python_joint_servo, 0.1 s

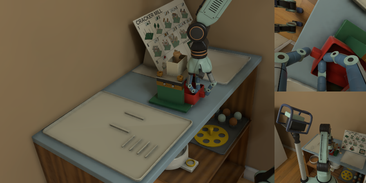R joints 5 18 122 1 33 14, 378 -33 60, -3 0 -100, 94 -34 -3, 23, tips 0 -31 147, 10 10 142, -8 10 143. Torso joints 279. Base. Camera 300 1037 713, 26 -82 -52, -97 -25 -9
arm.servo_j([0.083, 0.316, 2.137, 0.022, 0.581, 0.250])
arm.gripper.move(0.023)
arm.move_thumb(0.000, -0.031, 0.147)
arm.move_index(0.010, 0.010, 0.142)
arm.move_middle(-0.008, 0.010, 0.143)
torso.move(0.279)
base.move(0.000, 0.000, 0.000)

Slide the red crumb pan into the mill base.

arm.gripper.move(0.043)
arm.move_thumb(0.000, -0.033, 0.147)
arm.move_index(0.024, 0.014, 0.146)
arm.move_middle(-0.023, 0.015, 0.146)
